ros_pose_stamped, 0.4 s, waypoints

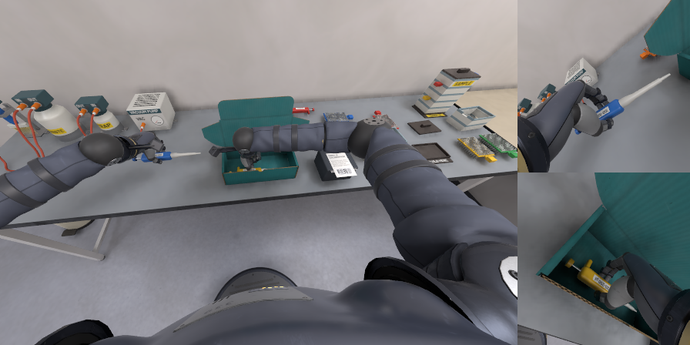R 538 -54 26, -26 -12 -96, 97 -6 -25, 22, tips 15 27 124, 24 64 126, 6 64 125, -11 43 56, -22 42 51. L 579 256 132, 17 -1 -98, -98 6 -17, 23, tips 15 -26 125, 23 -63 125, 6 -63 125, -11 -43 56, -22 -42 51. Base. Camera 123 -13 584, 58 -10 -81, -18 -98 0
right_pose: {position: {x: 0.5381, y: -0.0541, z: 0.0256}, orientation: {x: -0.714, y: -0.685, z: 0.138, w: 0.045}}
right_gripper: {position: 0.0225}
right_thumb: {thumb_x: 0.0153, thumb_y: 0.0266, thumb_z: 0.1243}
right_index: {index_x: 0.0236, index_y: 0.0640, index_z: 0.1257}
right_middle: {middle_x: 0.0062, middle_y: 0.0642, middle_z: 0.1253}
right_ring: {ring_x: -0.0105, ring_y: 0.0428, ring_z: 0.0556}
right_little: {little_x: -0.0223, little_y: 0.0419, little_z: 0.0508}
left_pose: {position: {x: 0.5794, y: 0.2561, z: 0.1323}, orientation: {x: -0.683, y: 0.725, z: -0.064, w: 0.059}}
left_gripper: {position: 0.0226}
left_thumb: {thumb_x: 0.0149, thumb_y: -0.0258, thumb_z: 0.1246}
left_index: {index_x: 0.0231, index_y: -0.0634, index_z: 0.1255}
left_middle: {middle_x: 0.0056, middle_y: -0.0634, middle_z: 0.1253}
left_ring: {ring_x: -0.0105, ring_y: -0.0430, ring_z: 0.0562}
left_little: {little_x: -0.0220, little_y: -0.0419, little_z: 0.0506}
base: {forward: 0.0000, left: 0.0000, turn_left: 0.000}

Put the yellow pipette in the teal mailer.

right_pose: {position: {x: 0.5382, y: -0.0541, z: 0.0208}, orientation: {x: -0.713, y: -0.685, z: 0.137, w: 0.047}}
right_gripper: {position: 0.0074}
right_thumb: {thumb_x: 0.0168, thumb_y: 0.0486, thumb_z: 0.1173}
right_index: {index_x: 0.0219, index_y: 0.0520, index_z: 0.1220}
right_middle: {middle_x: 0.0062, middle_y: 0.0536, middle_z: 0.1213}
right_ring: {ring_x: -0.0107, ring_y: 0.0431, ring_z: 0.0555}
right_little: {little_x: -0.0219, little_y: 0.0419, little_z: 0.0506}
left_pose: {position: {x: 0.5792, y: 0.2559, z: 0.1326}, orientation: {x: -0.683, y: 0.725, z: -0.064, w: 0.059}}
left_gripper: {position: 0.0078}
left_thumb: {thumb_x: 0.0163, thumb_y: -0.0479, thumb_z: 0.1184}
left_index: {index_x: 0.0217, index_y: -0.0522, index_z: 0.1221}
left_middle: {middle_x: 0.0058, middle_y: -0.0534, middle_z: 0.1212}
left_ring: {ring_x: -0.0107, ring_y: -0.0432, ring_z: 0.0561}
left_little: {little_x: -0.0216, little_y: -0.0419, little_z: 0.0506}
base: {forward: 0.0002, left: 0.0000, turn_left: 0.001}
